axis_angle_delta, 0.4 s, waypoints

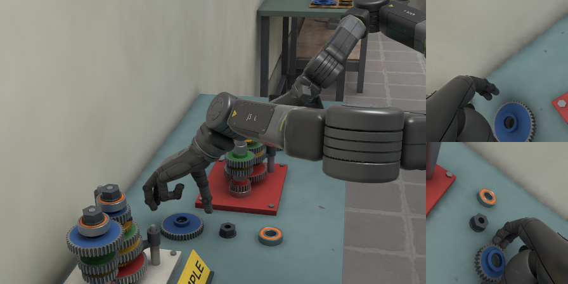R 478 -202 837, 0 -1 -100, 99 -17 0, 62, tips 15 9 125, 24 85 126, 6 86 126, -10 40 66, -21 39 59. L 611 210 875, 0 0 -100, -100 0 0, 91, tips 15 6 124, 24 -100 125, 6 -100 125, -10 -40 66, -21 -39 60. Base. Camera 326 1105 1435, 22 -88 -42, -97 -23 -2

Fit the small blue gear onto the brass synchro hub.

right position: 0.0 0.0 0.0; thumb: 0.0 0.0 0.0; index: 0.0 0.0 0.0; middle: 0.0 0.0 0.0; ring: 0.0 0.0 0.0; little: 0.0 0.0 -0.1
left position: 0.1 0.0 -3.7; rotation: -0.97 -0.07 -0.22 0.1; gripper: 9.1; thumb: 0.0 0.0 0.0; index: 0.0 0.0 0.0; middle: 0.0 0.1 0.0; ring: 0.0 0.0 0.0; little: 0.0 0.0 0.0
base: 0.0 0.0 0.0
